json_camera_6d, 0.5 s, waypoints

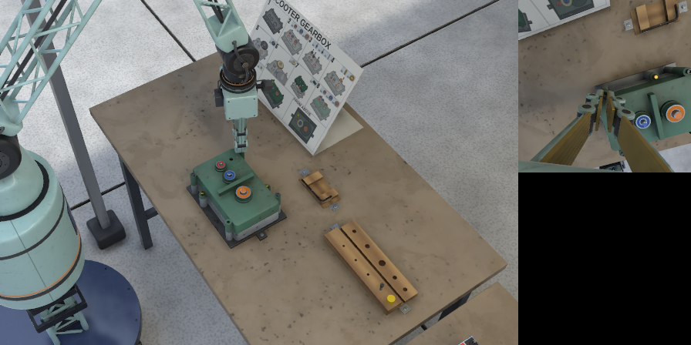R -51 -80 1854, 0 61 79, 15 79 -60, 7. Camera 1547, 0 -60 -80
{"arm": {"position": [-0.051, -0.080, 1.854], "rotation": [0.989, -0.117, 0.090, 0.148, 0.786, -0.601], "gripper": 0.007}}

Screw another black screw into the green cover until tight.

{"arm": {"position": [-0.051, -0.074, 1.861], "rotation": [0.957, 0.230, -0.177, -0.291, 0.760, -0.581], "gripper": 0.000}}
